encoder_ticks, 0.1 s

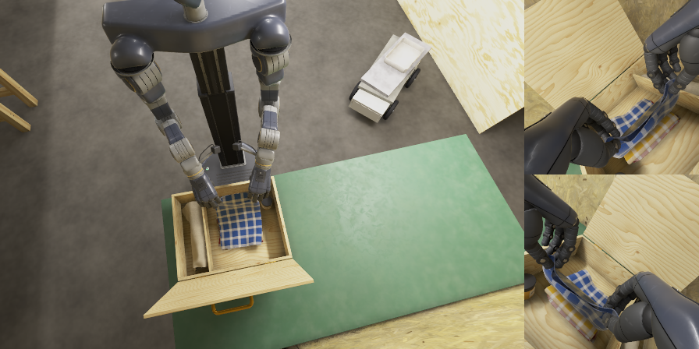R joints -39 1 19 119 2 -74 9, 429 -55 1036, 10 17 -98, 96 22 14, 0, tips 16 43 123, 21 57 125, 4 56 125, -12 52 121, -28 54 109. L joints 21 1 -32 119 11 -75 -1, 433 79 1036, 9 -18 -98, -95 29 -14, 0, tips 16 -43 123, 21 -57 126, 4 -56 124, -13 -52 122, -28 -54 109. Torso joints 737. Base. Camera 784 58 2060, -38 7 -92, 18 98 0
1608,2057,2262,3398,2066,1208,2151,0,16,43,123,21,57,125,4,56,125,-12,52,121,-28,54,109,2283,2055,1680,3399,2173,1198,2034,0,16,-43,123,21,-57,126,4,-56,124,-13,-52,122,-28,-54,109,737,0,0,2048

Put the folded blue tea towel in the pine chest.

1609,2045,2260,3379,2069,1225,2160,0,17,59,116,20,46,121,5,51,123,-12,51,121,-28,54,109,2285,2047,1684,3376,2179,1211,2018,0,17,-58,116,20,-45,121,4,-53,123,-13,-52,122,-27,-54,109,737,0,0,2048
